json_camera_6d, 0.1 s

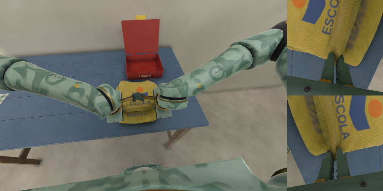R 57 50 484, -11 25 96, -10 -97 24, 7. L -101 61 476, 2 22 97, 11 97 -22, 6. Base. Head -7 54. Camera 509, 0 -58 -81
{"right": {"position": [0.057, 0.050, 0.484], "rotation": [-0.989, 0.073, -0.127, -0.101, -0.966, 0.238], "gripper": 0.007}, "left": {"position": [-0.101, 0.061, 0.476], "rotation": [0.994, -0.108, 0.000, 0.105, 0.969, -0.224], "gripper": 0.006}, "base": [0.000, 0.000, 0.000], "head": [-0.120, 0.949]}

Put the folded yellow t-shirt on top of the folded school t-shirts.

{"right": {"position": [0.060, 0.072, 0.483], "rotation": [-0.989, 0.079, -0.128, -0.106, -0.970, 0.220], "gripper": 0.004}, "left": {"position": [-0.099, 0.084, 0.475], "rotation": [0.995, -0.104, 0.004, 0.103, 0.972, -0.213], "gripper": 0.005}, "base": [0.000, 0.000, 0.000], "head": [-0.119, 0.946]}
